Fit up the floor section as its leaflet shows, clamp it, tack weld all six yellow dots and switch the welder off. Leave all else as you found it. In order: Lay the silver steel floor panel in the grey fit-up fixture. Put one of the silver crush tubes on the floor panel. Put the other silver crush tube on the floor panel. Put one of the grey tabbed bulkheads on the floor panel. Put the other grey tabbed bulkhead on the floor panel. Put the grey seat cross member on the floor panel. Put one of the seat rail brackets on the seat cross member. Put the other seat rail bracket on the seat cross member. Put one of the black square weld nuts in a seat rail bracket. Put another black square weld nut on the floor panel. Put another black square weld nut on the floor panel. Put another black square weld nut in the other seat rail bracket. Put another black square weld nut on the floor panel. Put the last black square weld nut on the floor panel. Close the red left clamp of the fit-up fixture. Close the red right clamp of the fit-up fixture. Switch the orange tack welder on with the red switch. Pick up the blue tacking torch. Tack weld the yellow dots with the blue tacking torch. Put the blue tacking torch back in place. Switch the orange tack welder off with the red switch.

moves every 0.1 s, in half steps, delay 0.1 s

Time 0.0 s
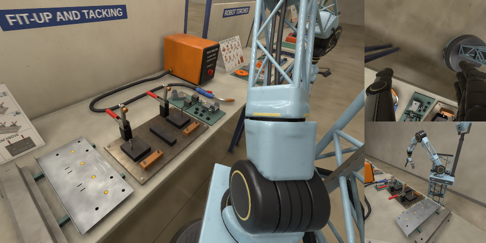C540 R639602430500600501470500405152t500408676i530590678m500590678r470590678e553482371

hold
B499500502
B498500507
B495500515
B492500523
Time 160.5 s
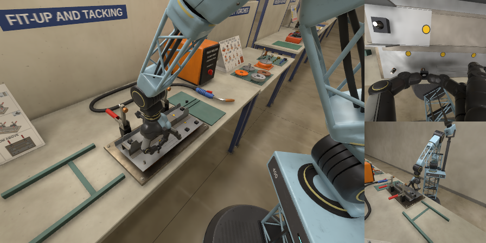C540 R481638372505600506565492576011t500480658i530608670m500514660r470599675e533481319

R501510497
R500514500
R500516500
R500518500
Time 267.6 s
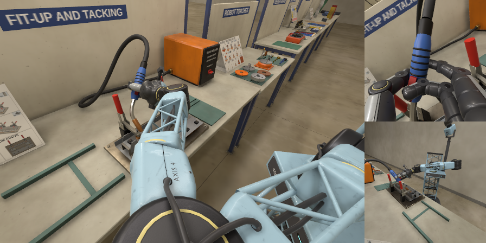C540 R458597421439531573576550542000t500456678i530511674m500475619r470505671e501553257

hold
hold
R503496501
hold
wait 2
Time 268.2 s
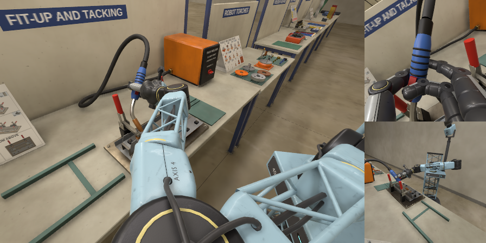C540 R458597421439531573576550542000t500456678i530511674m500475619r470505671e501552257

R500502500
R501508502
R501512502
R501510502
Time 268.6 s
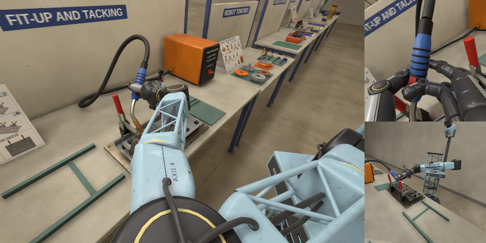C540 R458598421439531573576550542000t500456678i530511674m500475619r470505671e500554257

hold
R500500500
hold
hold
Rm500502508
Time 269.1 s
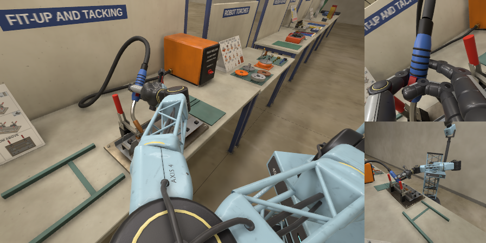C540 R458599421439531573576550542000t500456678i530511674m500475619r470505671e500555257

hold
Rm500503508
Rm500504509
Rm500505509
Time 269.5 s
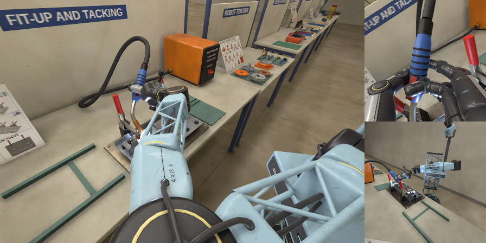C540 R458599421439531573576550542000t500456678i530511674m500477626r470505671e500555257

Rm500505509
hold
hold
Rm500496501
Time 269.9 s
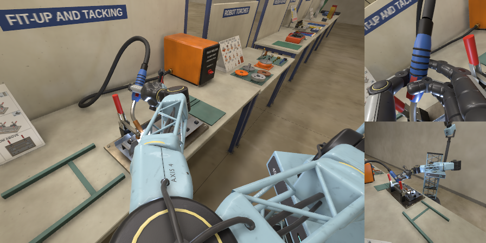C540 R458599421439531573576550542000t500456678i530511674m500479629r470505671e500554257

Rm500494499
Rm500494499
Ri500486494m500495500
Rm500497502
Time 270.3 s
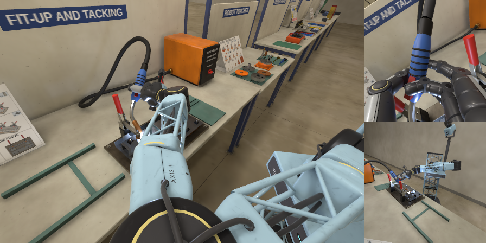C540 R458599421439531573576550542000t500455678i530509673m500474627r470503670e500555257

Rm500500505r500491496
hold
hold
hold
Rm500500494
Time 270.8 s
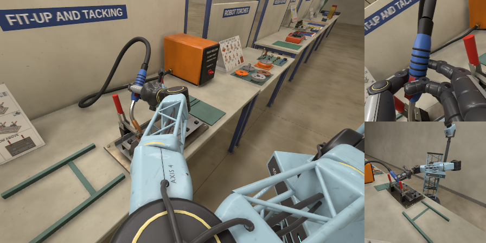C540 R458599421439531573576550542000t500455678i530510673m500474628r470503670e500555257

Rm500499494
Rm500499494
Rm500499494
Rm500500494
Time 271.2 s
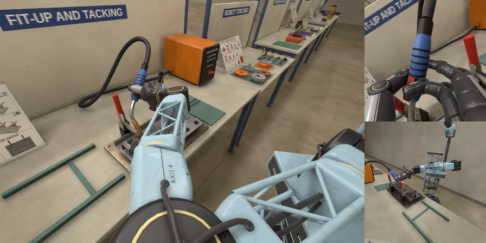C540 R458599421439531573576550542000t500455678i530510673m500474621r470504670e500555257

Rm500501496
hold
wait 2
R500488496503492501500
R502476490503484501500
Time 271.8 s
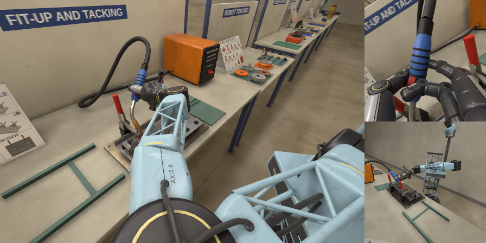C540 R458599421439531573576550543000t500456678i530510674m500474616r470504671e500555257

R503472481504470500500
R504476474507458501500
R506484480509450500500
R510486493510448502500e457512596
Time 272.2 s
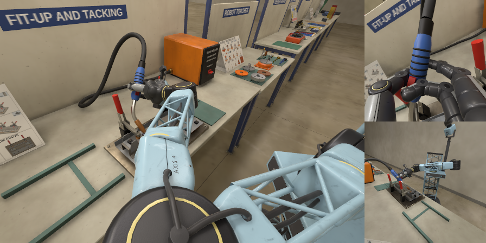C540 R458595417425529560565548559000t500456678i530510674m500474616r470504671e497554264

R514486516507448501500e451514629
R515490533507450501500
R519492542507452501500
R523494542505452502500
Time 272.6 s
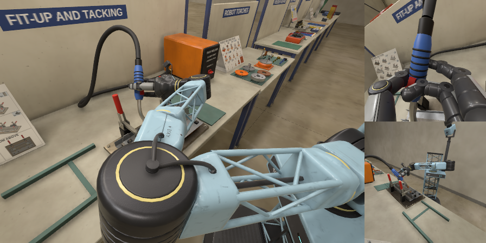C540 R460593419410526535543544579000t500456678i530510674m500474616r470505671e489557290

R525494541505452502500e486486669
R528496542504452500500e502458666
R528496547504458500500e515448656
R525496552503466501500e521456640
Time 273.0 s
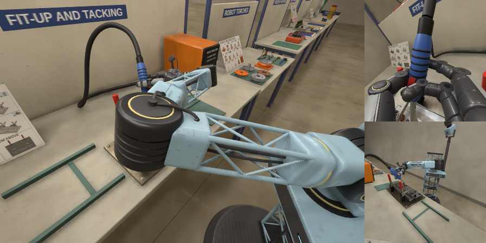C540 R465592427404525508518541589000t500456678i530510673m500474616r470505671e488551320

R517502552503476501500e523460610
R507502545e524458579
R503500527e519464542
R500496511
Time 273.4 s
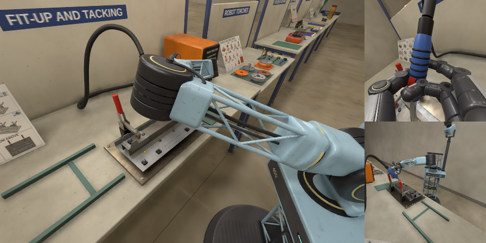C540 R467593436403524496506539592000t500456678i530510673m500474616r470505671e492543337

hold
hold
R500498500
hold
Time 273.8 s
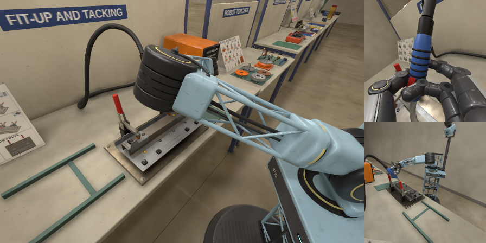C540 R468593437403525497507539592000t500456678i530510673m500474616r470505671e493542337

hold
R508496503e505490511
R514494507e511478519
R520490511e514472522
R517492508e513476520
R511494504e510482513
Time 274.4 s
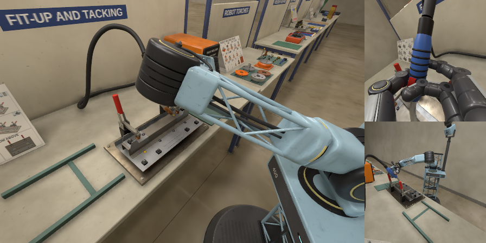C540 R471592439403524497507539592000t500456678i530510674m500474616r470505671e495538340

hold
hold
R499496498
hold
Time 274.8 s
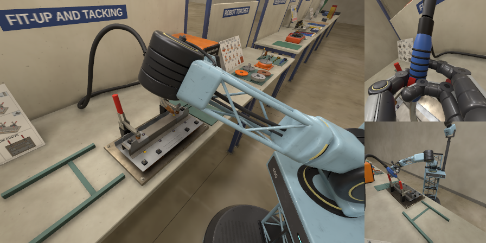C540 R471592439403525496507539592000t500456678i530510674m500474616r470505671e496537341

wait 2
R499502498e504490505
R497506499e508484507
R497508499e509482509
R499508498e509484509
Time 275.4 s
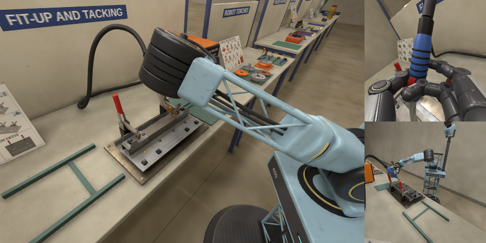C540 R471593439403524496507539592000t500456678i530510673m500474616r470505671e497534342

Re507486506
hold
R499498498
hold
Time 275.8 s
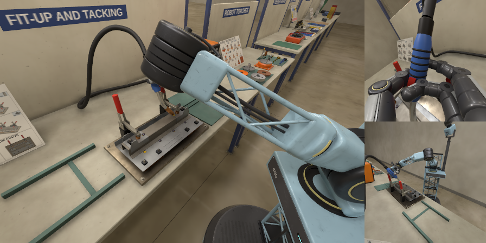C540 R471594439403525496507539592000t500456678i530510674m500474616r470505671e498533342

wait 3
Rm500503509
hold
Rm500502508
Rm500501506
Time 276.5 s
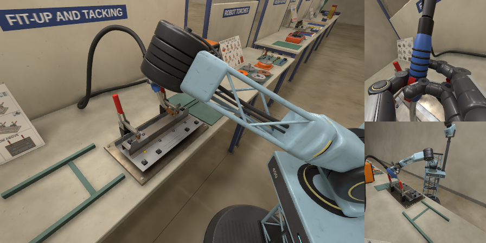C540 R471594438403525496507539592000t500456678i530510674m500477623r470505671e498533342

Rm500502507
Rm500503507
hold
hold
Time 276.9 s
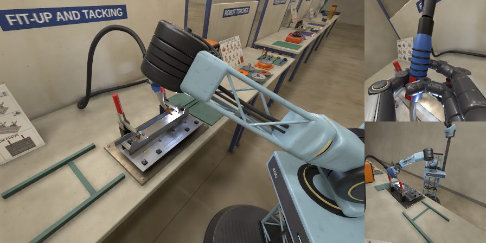C540 R471594438403525496507539592000t500456678i530510674m500478628r470505671e498533342

hold
hold
hold
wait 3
Rm500495490
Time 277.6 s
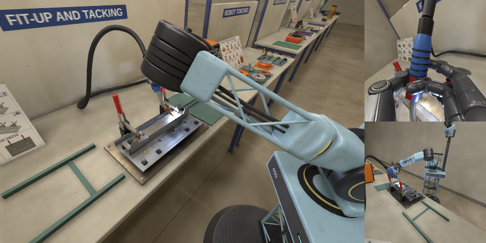C540 R471594438403525496507539592000t500456678i530510674m500478628r470505671e498533342

hold
Rm500496493
Rm500498496
hold
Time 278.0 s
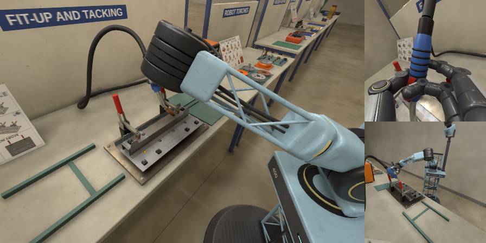C540 R471594438403525496507539592000t500456678i530510673m500473618r470505671e498533342

hold
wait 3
R509484496498498501500e512470503
R524470496498498496500e530438508
R555470510496496486500e553412531
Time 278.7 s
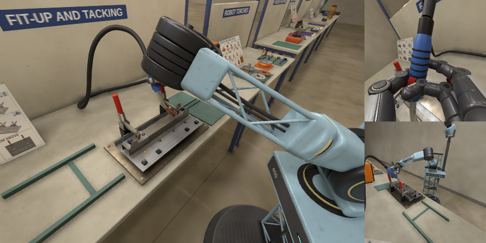C540 R473591438403525496507540591000t500456678i530510674m500473618r470505671e500527342

R580486532492494473500e568408555
R597498551489492466500e581412573
R605502558489492461500e585420578
R606508560488492457500e582438575
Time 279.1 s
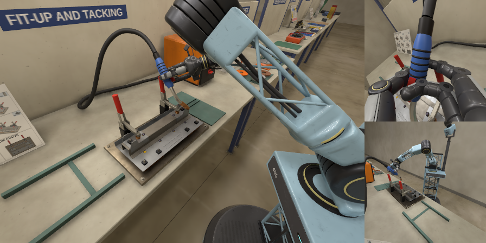C540 R490591446411544491513543589000t500456678i530510674m500473617r470505671e515510355

R604512565487494456500e554476568
R596524569485496452500e520520564
R587534573482500451500e514532566
R576548578482502449500e517536571
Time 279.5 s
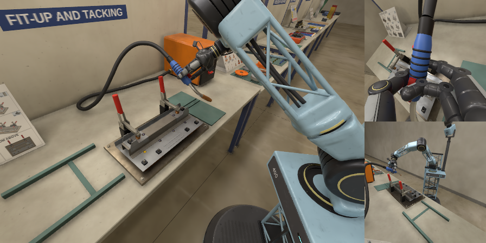C540 R510596459429568484525546585000t500456678i530511674m500473617r470505672e522510368

R571554580482506449500e509554575
R564562579481506454500e499578577
R559568579483504457500
R559572579486500463500
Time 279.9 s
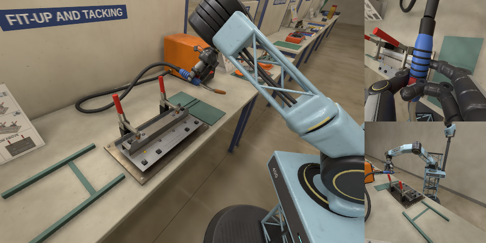C540 R524609475453585477544546577000t500457678i530512674m500473617r470505672e524523384

R557574579491500469500e520592583
R555574578495498474500e524592579
R555572578499498478500e530584572
R555568578505498482500e533574564
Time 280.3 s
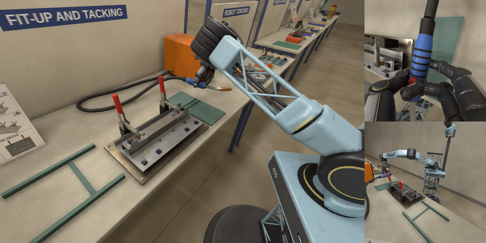C540 R536624491471591472553540575000t500457678i530512675m500473617r470505671e529541400

R555564578512500488500
R555560578518498492500
R555556578524498494500
R554556577526498495500e519544527
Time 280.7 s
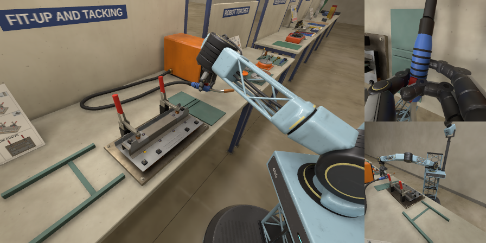C540 R547637507479596480555528579000t500457678i530511675m500473617r470505672e536551409

R547556571525500498500e516540521
R537558554521500497500e509538516
R524554535514500498500
R514548516
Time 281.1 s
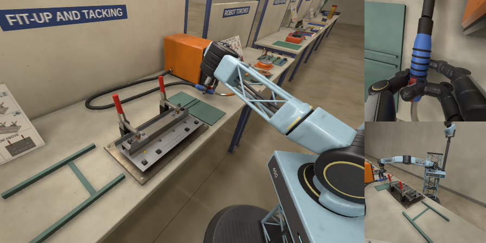C540 R554649518481598492555517582000t500457678i530511675m500473617r470506672e539560413

R507538506
R504520500
hold
hold
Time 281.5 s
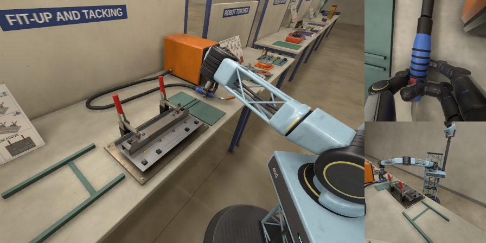C540 R554654519481598494554516582000t500457678i530511675m500473617r470506672e539562414

Rr500489495
hold
Rt500477499i500506499m500503504r500509501
Rt500476499m500505506r500508501
Rt500476498m500505506r500508500
R500504500t500478497i500508500m500501501r500511503
